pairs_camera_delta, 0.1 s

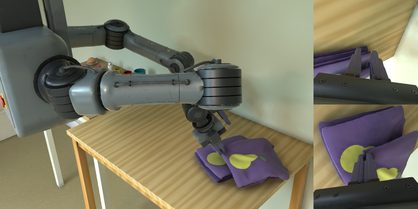R 216 154 1182, 47 69 55, 81 -59 4, 5. L 255 75 1312, 61 74 26, 76 -65 6, 22. Base. Camera 777, -5 -88 -47

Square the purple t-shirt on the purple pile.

R: position x=-11 y=-3 z=+5 rotation rx=+0.2 ry=-0.1 rz=-0.5 grip=-1 | L: position x=+0 y=+0 z=+0 | base forward=+0 left=+0 turn_left=+0.0
